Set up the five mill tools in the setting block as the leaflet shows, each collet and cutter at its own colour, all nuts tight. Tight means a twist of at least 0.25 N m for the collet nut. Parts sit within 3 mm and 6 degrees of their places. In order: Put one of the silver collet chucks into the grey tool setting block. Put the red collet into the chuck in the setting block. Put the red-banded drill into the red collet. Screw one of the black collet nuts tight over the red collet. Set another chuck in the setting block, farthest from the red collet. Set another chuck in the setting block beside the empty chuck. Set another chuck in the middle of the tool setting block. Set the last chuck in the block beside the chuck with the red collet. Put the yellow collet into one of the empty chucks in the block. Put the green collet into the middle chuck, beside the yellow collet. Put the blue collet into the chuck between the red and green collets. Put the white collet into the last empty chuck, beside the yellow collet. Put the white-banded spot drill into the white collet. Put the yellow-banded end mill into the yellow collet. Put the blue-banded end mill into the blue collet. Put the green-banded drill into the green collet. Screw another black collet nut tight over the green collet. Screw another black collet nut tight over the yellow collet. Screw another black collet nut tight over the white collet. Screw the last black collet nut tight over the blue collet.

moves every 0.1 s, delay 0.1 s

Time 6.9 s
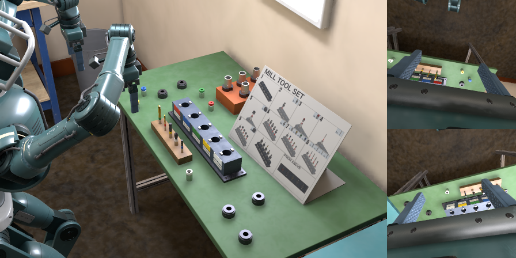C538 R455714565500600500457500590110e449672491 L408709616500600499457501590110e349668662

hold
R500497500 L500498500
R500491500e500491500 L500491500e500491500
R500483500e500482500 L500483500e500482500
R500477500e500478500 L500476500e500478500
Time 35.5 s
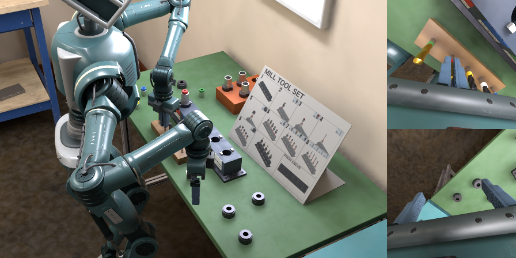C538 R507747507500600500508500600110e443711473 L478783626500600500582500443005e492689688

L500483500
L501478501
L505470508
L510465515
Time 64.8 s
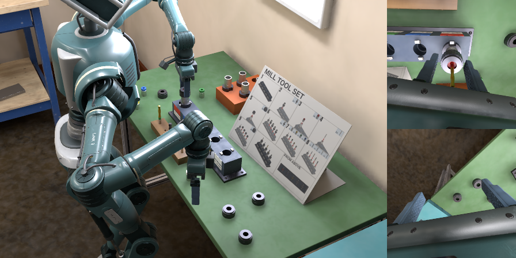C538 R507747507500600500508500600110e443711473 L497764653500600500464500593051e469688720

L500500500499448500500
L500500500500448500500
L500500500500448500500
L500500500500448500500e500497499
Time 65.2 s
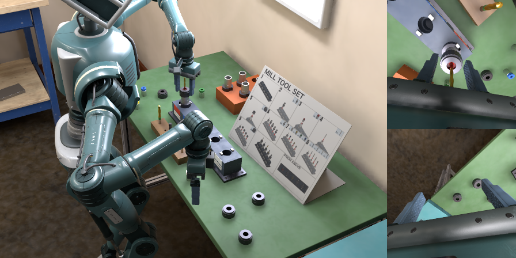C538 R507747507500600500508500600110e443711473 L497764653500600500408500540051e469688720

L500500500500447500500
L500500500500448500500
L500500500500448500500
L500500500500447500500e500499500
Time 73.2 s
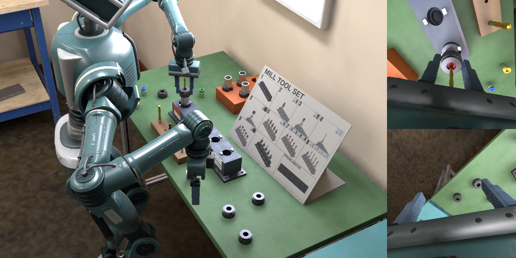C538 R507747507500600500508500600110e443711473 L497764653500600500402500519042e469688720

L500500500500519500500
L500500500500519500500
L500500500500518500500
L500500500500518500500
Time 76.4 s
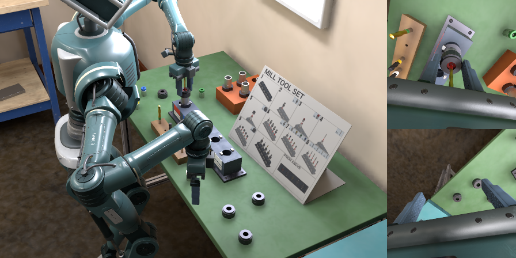C538 R507747507500600500508500600110e443711473 L497764653500600500573499568042e469688720

L500500500500500500500
hold
hold
hold
L500500499500487500510
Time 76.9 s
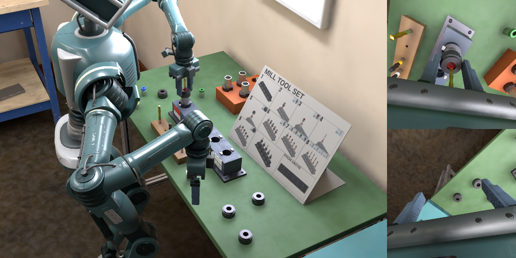C538 R507747507500600500508500600110e443711473 L497764653500600500574500568042e469688720

L500500498499472500509
L500500499500461500500
L500500500500453500500e500498500
L500500500500449500500
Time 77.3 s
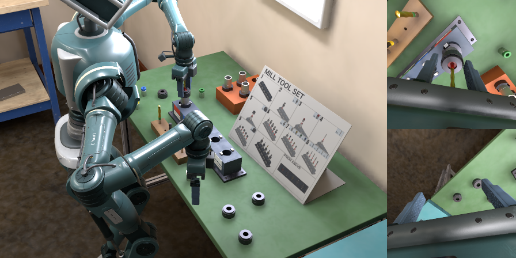C538 R507747507500600500508500600110e443711473 L497764653500600500537500593051e469689720

L500500500500449500500
L500500500500449500500
L500500500500449500500e500498500
L500500500500449500500
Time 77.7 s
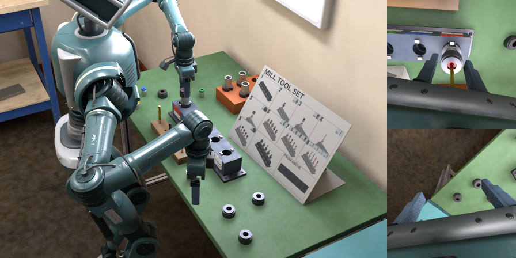C538 R507747507500600500508500600110e443712473 L497764653500600500461500592051e469689720

L500500500500449500500
L500500500500449500500e500499500
L500500500500450499500
L500500500500457499500
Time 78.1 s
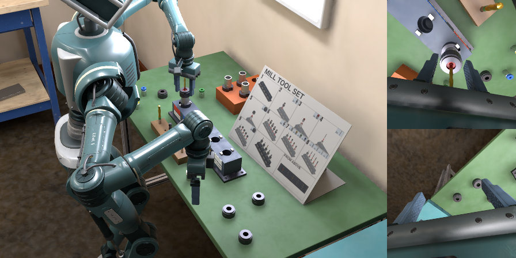C538 R507747507500600500508500600110e443711473 L497764653500600500408500539051e469689720

L500500500500469500480
L500500500500495500500
L500500500500521500500
L499500500500540501500e501498498
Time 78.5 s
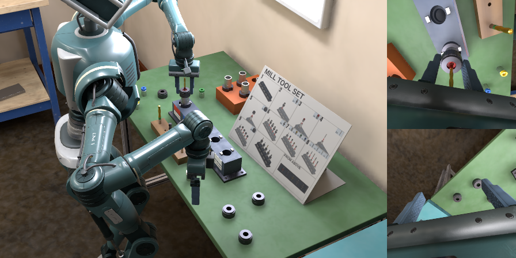C538 R507747507500600500508500600110e443711473 L497764653501600500401501513041e469689720

L500500499500549501500
L500501499500552500500
L500501499500554500500
L500501499500554500500e500498500
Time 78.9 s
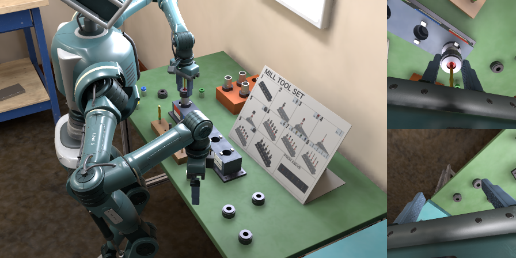C538 R507747507500600500508500600110e443711473 L497764653500600500435500576041e469689720

L500501499500553501500
L500501499500553501500
L500501499500554500500
L500501499500554500500e501499499
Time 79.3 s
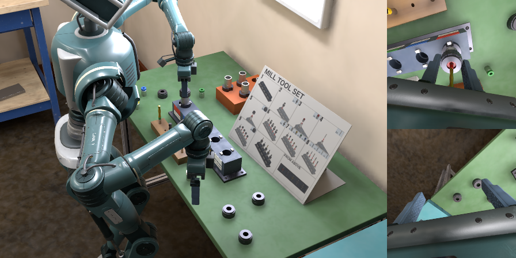C538 R507747507500600500508500600110e443711473 L497764653500600500510500600041e469689720

L500501499500551500500
L500500500500493500500
hold
L500500500500489500500
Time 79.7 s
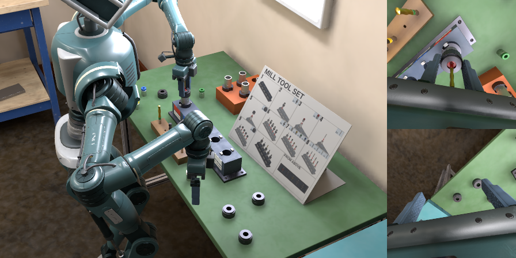C538 R507747507500600500508500600110e443711473 L497764653500600500533500594042e469689720

hold
hold
L500500499500488500510
L500500499500475500509
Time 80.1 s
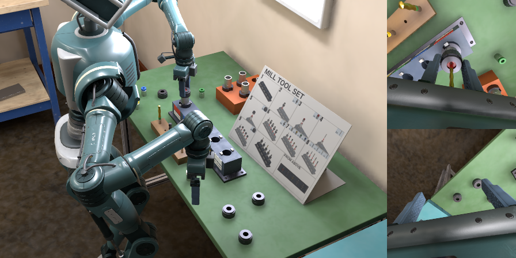C538 R507747507500600500508500600110e443711473 L497764653500600500530500595041e469689720

L500500500500464500500
L500500500500457499500e499497501
L500500500500460499500
L500499500500471500480
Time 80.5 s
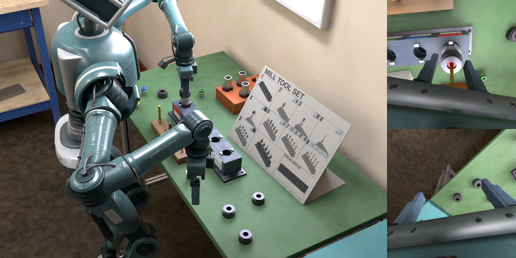C538 R507747507500600500508500600110e443711473 L497764653501600500475500597050e469689720

L500500500500490500500
L500500500499509500500
L500500500499518500500
L500500500500519500500
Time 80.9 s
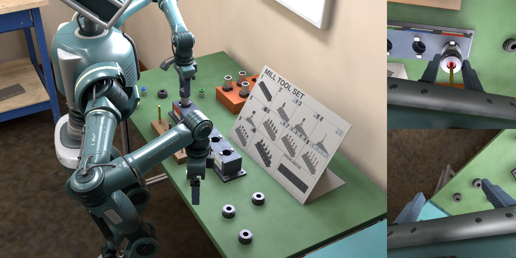C538 R507747507500600500508500600110e443712473 L497764653500600500468500595042e469689720

L500500500500519500500
L500500500500519500500
L500501500501519500500
L500500500500496500500
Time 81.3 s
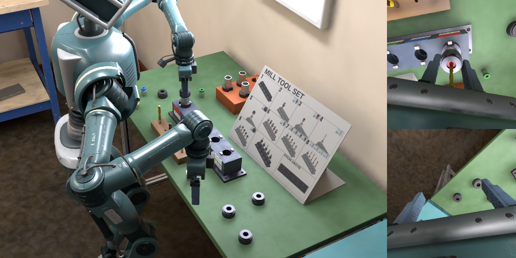C538 R507747507500600500508500600110e443712473 L497764653501600500494500600041e469690720

hold
hold
hold
hold
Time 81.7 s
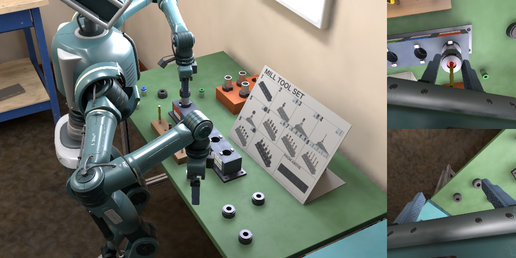C538 R507747507500600500508500600110e443712473 L497764653501600500487500599041e469690720

hold
L499501499500500501513
hold
L500500500
hold
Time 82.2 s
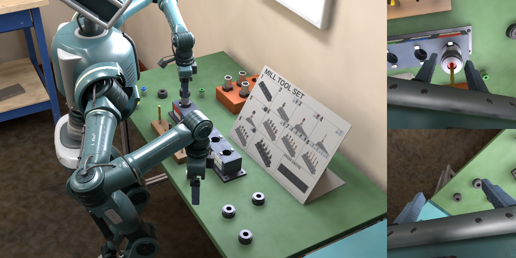C538 R507747507500600500508500600110e443712473 L497764653500600500487500599054e469690720

L500497500
L500491500
L500484500
L500476500
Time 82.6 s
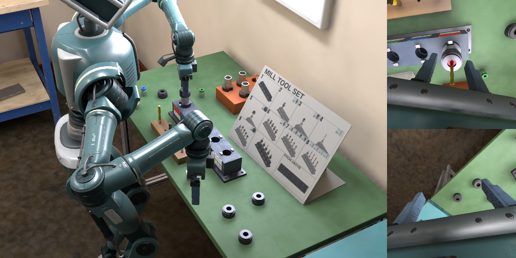C538 R507747507500600500508500600110e443712473 L497761653500600500487500599054e469689720

L501470500
L501469501e493483502
L503471502500498500492e494484500
L510478504499492501500e496490500
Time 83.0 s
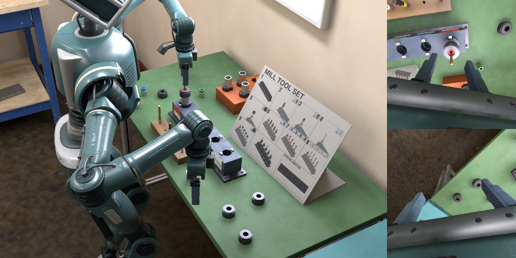C538 R507747507500600500508500600110e443712473 L497749653500600500487500599054e466683721

L518487507499486503500
L524495510499483504500
L526501511499483504500
L527504511499483504500
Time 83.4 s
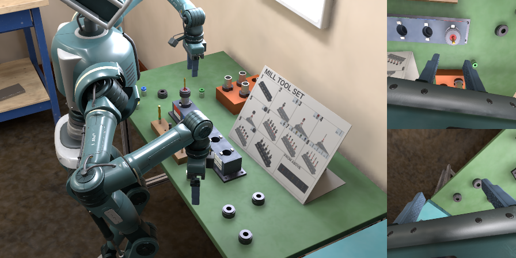C538 R507747507500600500508500600110e443712473 L505744657496600498466501594046e466681721

L528505511499483503500
L528506511499483503500
L527507510498483503500
L527508510498482503500e508504494
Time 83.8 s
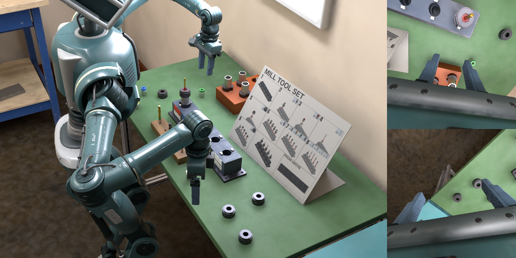C538 R507747507500600500508500600110e443712473 L518746661491599494443500582046e469684719

L527508511498482502500e508502493
L527508510498483502500
L527508510498483502500
L528508510497483502500
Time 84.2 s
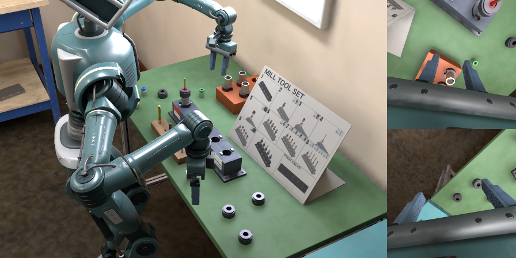C538 R507747507500600500508500600110e443712473 L529749666489599487423500564046e473686715

L528508510497483502500
L527509510497483501500
L527510510497483501500
L527511510497482501500
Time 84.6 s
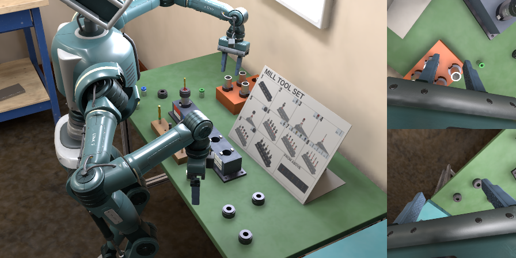C538 R507747507500600500508500600110e443712473 L542753670490597480409500542046e478690712

L527512509497483501500
L525514508497483500500
L521514507497485499500
L514513505497488500500
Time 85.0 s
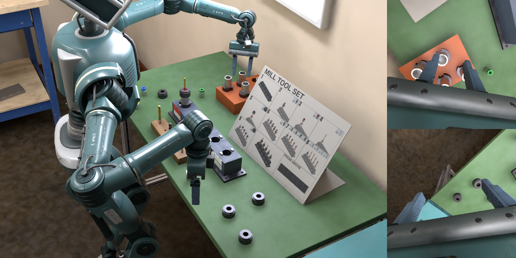C538 R507747507500600500508500600110e443712473 L553759674494596473402499518046e483696706

L508511503498492500500
hold
hold
hold
